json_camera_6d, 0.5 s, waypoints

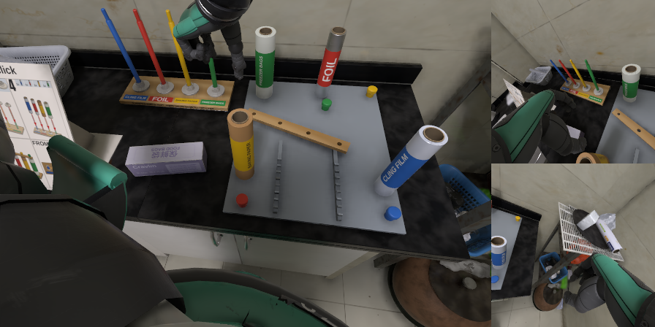R 452 30 190, 4 54 84, 63 -67 40, 11, tips 14 28 124, 15 65 125, 7 44 74, -10 41 66, -22 39 60. L -40 -178 424, 15 44 89, 71 57 -40, 61, tips 15 -10 124, 23 -86 125, 6 -86 125, -10 -40 66, -21 -39 59. Base. Head 31 53. Camera 1326, -4 -54 -84
{"right": {"position": [0.452, 0.030, 0.190], "rotation": [-0.774, -0.514, 0.371, 0.632, -0.665, 0.397], "gripper": 0.011, "thumb": [0.014, 0.028, 0.124], "index": [0.015, 0.065, 0.125], "middle": [0.007, 0.044, 0.074], "ring": [-0.010, 0.041, 0.066], "little": [-0.022, 0.039, 0.060]}, "left": {"position": [-0.040, -0.178, 0.424], "rotation": [0.684, -0.693, 0.227, 0.714, 0.572, -0.404], "gripper": 0.061, "thumb": [0.015, -0.010, 0.124], "index": [0.023, -0.086, 0.125], "middle": [0.006, -0.086, 0.125], "ring": [-0.010, -0.040, 0.066], "little": [-0.021, -0.039, 0.059]}, "base": [0.000, 0.000, 0.000], "head": [0.545, 0.924]}

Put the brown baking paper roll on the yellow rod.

{"right": {"position": [0.452, 0.029, 0.190], "rotation": [-0.774, -0.514, 0.370, 0.632, -0.666, 0.396], "gripper": 0.011, "thumb": [0.014, 0.028, 0.124], "index": [0.015, 0.065, 0.126], "middle": [0.007, 0.044, 0.073], "ring": [-0.010, 0.041, 0.065], "little": [-0.021, 0.039, 0.060]}, "left": {"position": [-0.013, -0.109, 0.409], "rotation": [0.759, -0.564, 0.326, 0.650, 0.622, -0.436], "gripper": 0.064, "thumb": [0.015, -0.008, 0.124], "index": [0.023, -0.087, 0.125], "middle": [0.006, -0.087, 0.125], "ring": [-0.010, -0.040, 0.067], "little": [-0.021, -0.039, 0.060]}, "base": [0.000, 0.000, 0.000], "head": [0.544, 0.924]}
